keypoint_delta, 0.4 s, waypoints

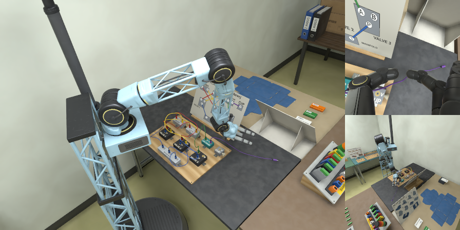R 277 1244 1172, 44 81 38, 80 -17 -57, 17, tips 0 -21 158, 30 124 158, 0 19 160, -30 125 157. Camera 1393, -7 66 75, 99 11 0

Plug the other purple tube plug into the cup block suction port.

R568546484580473452555461424t500499500i500501500m500501500r500501500
